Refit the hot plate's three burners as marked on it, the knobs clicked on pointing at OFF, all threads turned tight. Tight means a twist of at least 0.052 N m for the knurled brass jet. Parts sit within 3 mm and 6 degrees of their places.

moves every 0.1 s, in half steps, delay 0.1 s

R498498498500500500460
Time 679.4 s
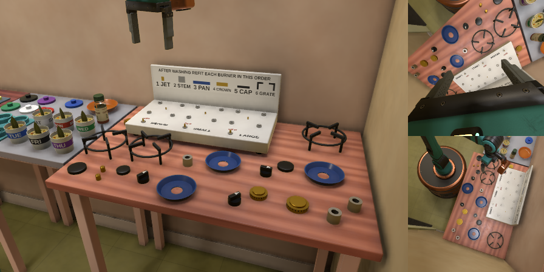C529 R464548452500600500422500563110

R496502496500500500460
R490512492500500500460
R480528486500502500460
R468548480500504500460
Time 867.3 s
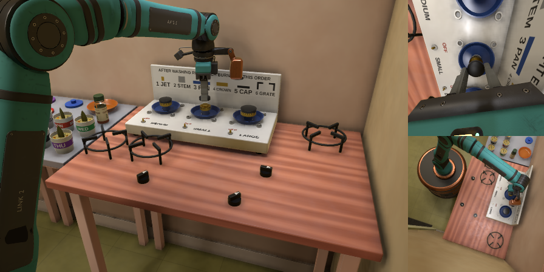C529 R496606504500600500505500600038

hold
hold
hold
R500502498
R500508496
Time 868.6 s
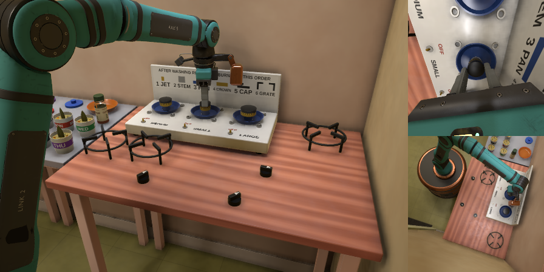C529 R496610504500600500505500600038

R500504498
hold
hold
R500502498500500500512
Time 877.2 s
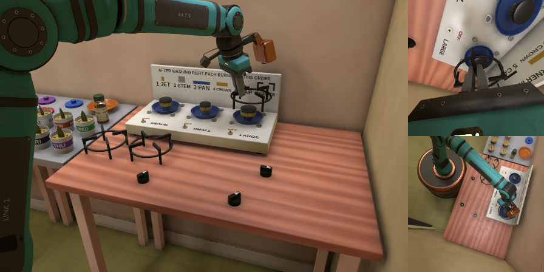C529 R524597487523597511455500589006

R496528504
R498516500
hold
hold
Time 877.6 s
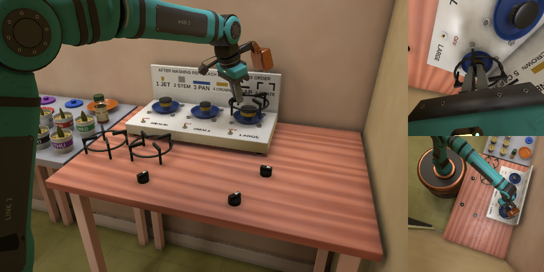C529 R523602488523597511455500589006

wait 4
R500496496
hold
hold
R500500498
R500506498
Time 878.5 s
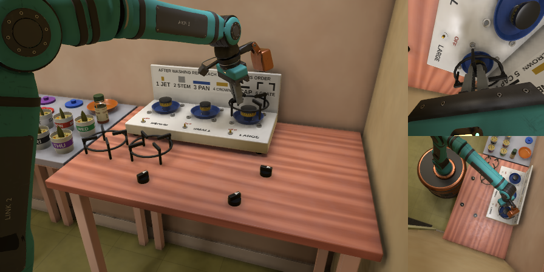C529 R523603487523597511455500589006

R500514498
R500518498
R500516500
R500514500
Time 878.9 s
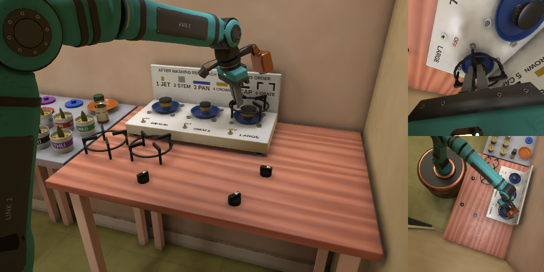C529 R523605487523597511455500589006

R498510500
R498508498
R498506498
R498504498502500498500
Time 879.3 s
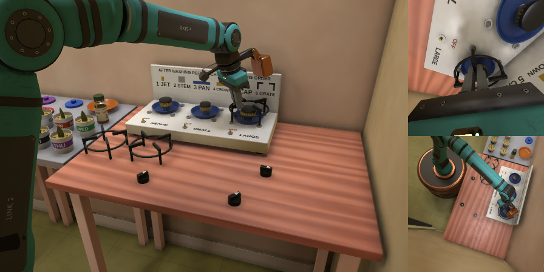C529 R523608488523597511455500589006

R500506498
R500506498
hold
hold
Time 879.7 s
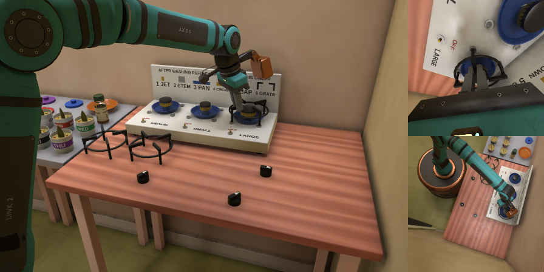C529 R523609487523597512455500589006

hold
R500502500500500500512
hold
hold
R498498498
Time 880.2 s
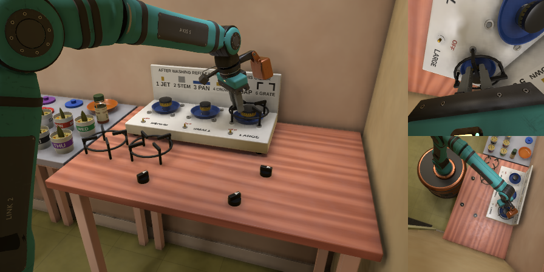C529 R523610488523597512455500589018

R496490496
R494478496
R488464492500504500500
R478450486498510502500
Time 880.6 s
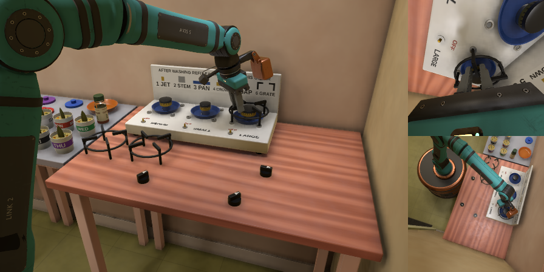C529 R523609487523597512455500589018

R464446478498520502500
R450452468498532506500
R440464462498540506500
R432476458498546508500
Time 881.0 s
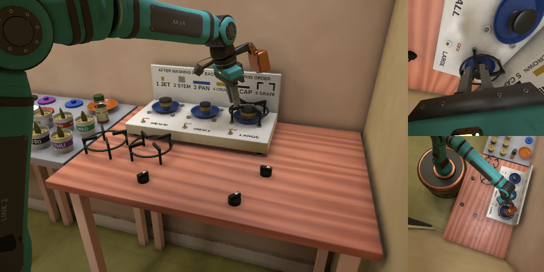C529 R519602485523597509463500593018

R430488456498548508500
R428496454498548508500
R428500454498548508500
R426504454498548510500
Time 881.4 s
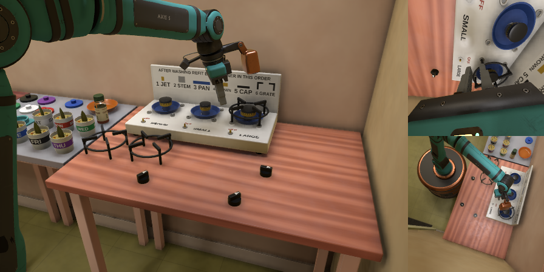C529 R508599478520598503487500599018

R426506456500548510500
R428510454500548510500
R428510454502548510500
R430512454502548508500
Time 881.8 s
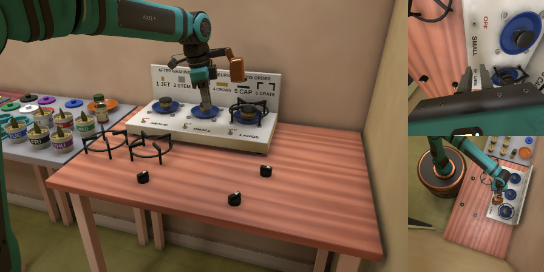C529 R497600471516599498514500599018

R428512456502548508500
R428512456502548508500
R428514458502548508500
R428514458504548508500
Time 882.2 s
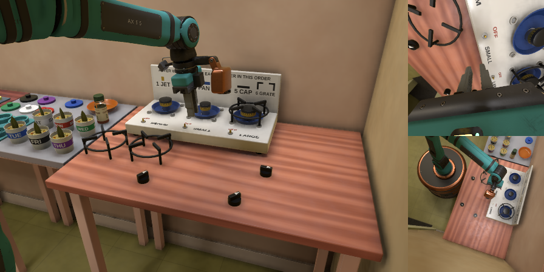C529 R486603465510599496539500592018

R430516458504548508500
R430516458506548508500
R430518458506548508500
R432518460506548508500
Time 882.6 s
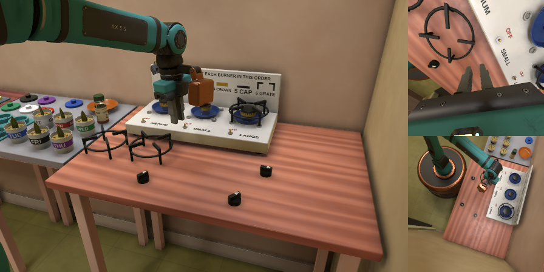C529 R475605458505600496562500578018

R434522462506544506500
R440524464504540506500
R450530470504530504500
R464532476502520502500
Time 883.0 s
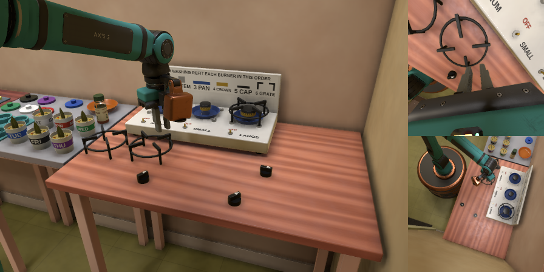C529 R464609452501600499579500561018

R478532486502510502500
R488524492
R494514496
hold
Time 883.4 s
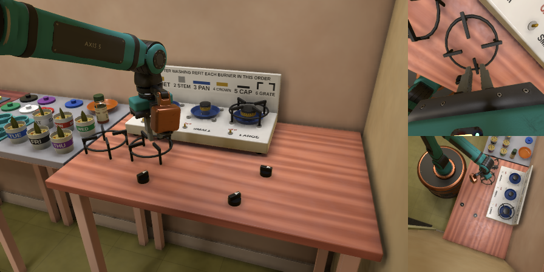C529 R460614450500600500585500553018

hold
hold
hold
R500504498
R500512498
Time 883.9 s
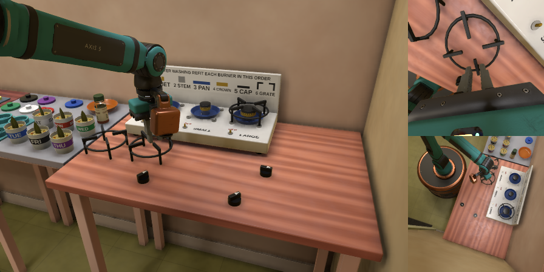C529 R460615449500600500585500553018

R498524498
R498532500
R498532500
R500524500
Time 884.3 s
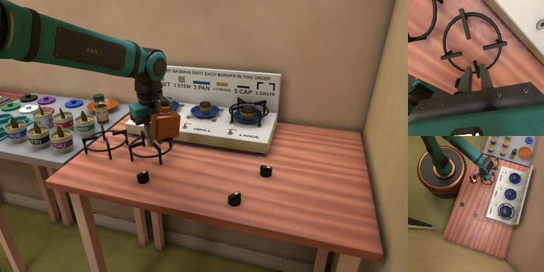C529 R459619449500600500585500553018

R500514498
R500506498
hold
hold
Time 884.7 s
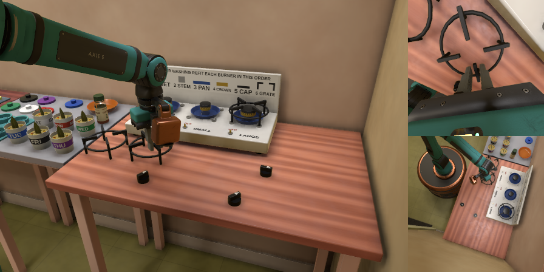C529 R460622449500600500585500553018

hold
R498498498500500500482
hold
hold
hold
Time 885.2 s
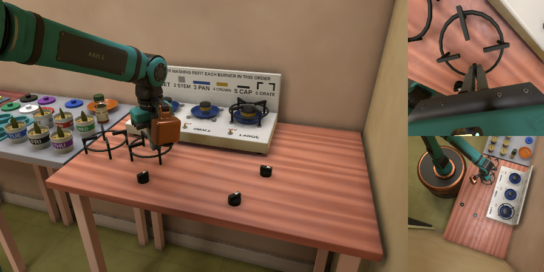C529 R459622449500600500585500553006

R500496500
R500486500
R500472500
R500444506
R500418516500502500500
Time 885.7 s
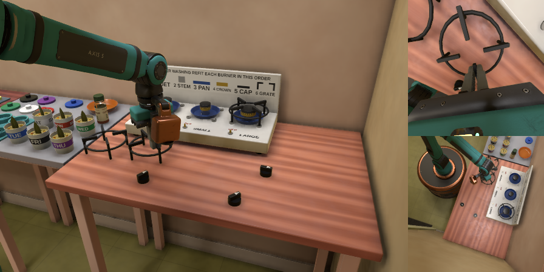C529 R460620450500600500585500553006

R502398546500504500500
R504394576500506500500
R509410608502506500500
R511430630502506500500
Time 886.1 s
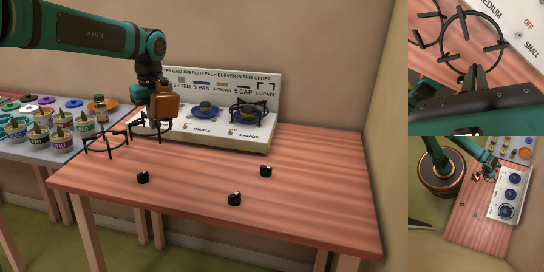C529 R460605457500600499586500552006

R511452642502506500500
R511468650502506500500
R511480652502506500500
R511488650502506500500
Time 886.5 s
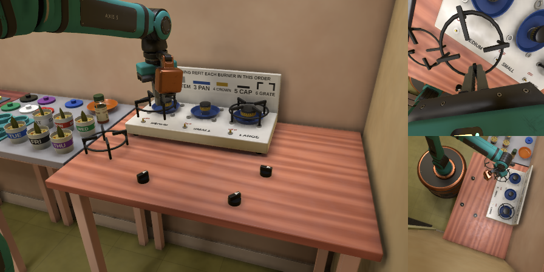C529 R462598479500600499587500549006

R511496640502506502500
R509504622502506502500
R509516590
R504524560502502500500
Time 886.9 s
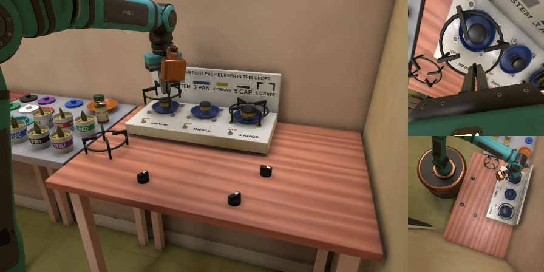C529 R464598501500600499589501546006

R502524530
R502518512
R500508500
hold
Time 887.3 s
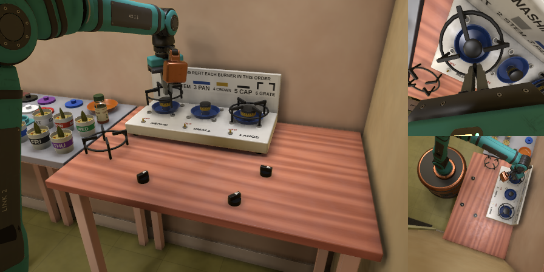C529 R464602507500600500589500545006

R500500496
hold
hold
hold
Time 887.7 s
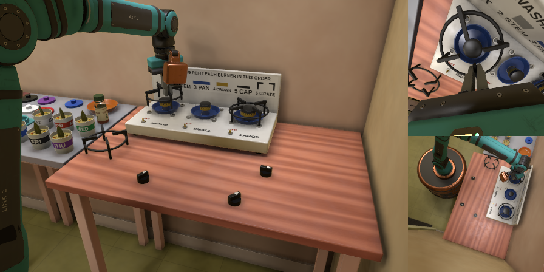C529 R464603507500600500589500545006

hold
R500500498
R502506498
R502512498
R502516496
R500516496
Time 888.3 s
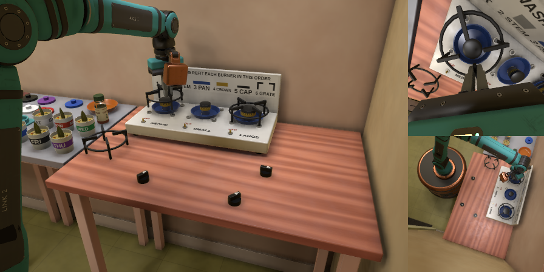C529 R464604507500600500589500545006

R500514498
R500510498
R500508498
R500506498
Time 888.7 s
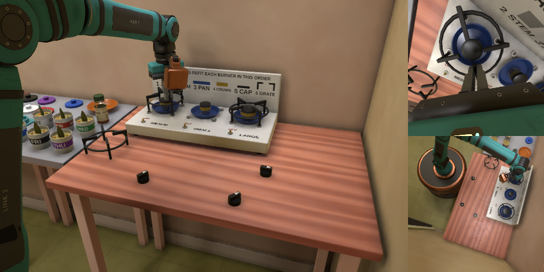C529 R464607507500600500589500545006

R500504498
R500506498
R500506498
hold
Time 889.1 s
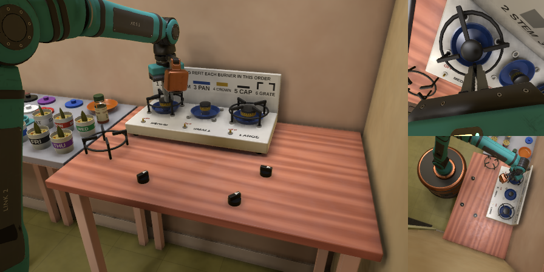C529 R464609507500600500589500545006

hold
hold
hold
R500500498500500500514
hold
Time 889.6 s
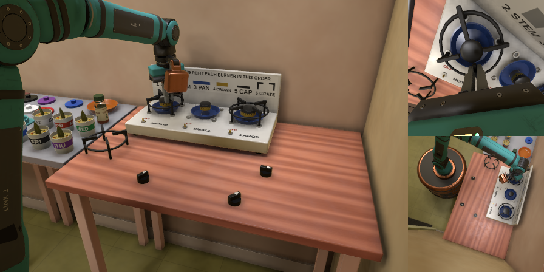C529 R464609507500600500589500545006

hold
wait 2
R500486496
R498472496
R490454488
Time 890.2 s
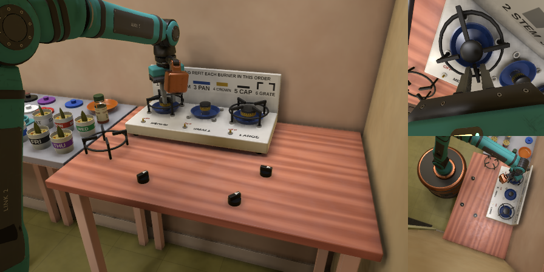C529 R464609507500600500589500545020

R480442476
R458446452500502500500
R438456428
R419478408500504500500
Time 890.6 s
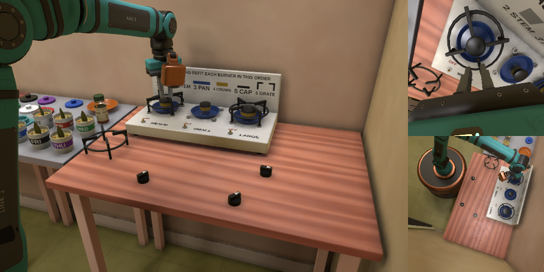C529 R462602504500600500589500545020

R409494399
R407510393500504500500
R407518393
R405524393500504500500
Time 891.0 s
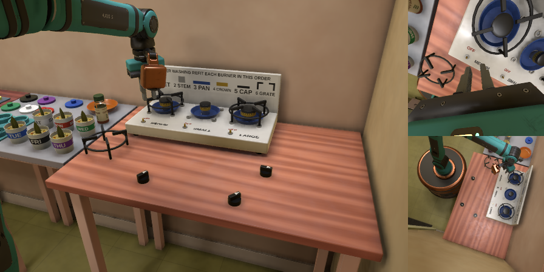C529 R449600490500600500590500543020

R407526395
R407530395500504502500
R411532399
R421536408
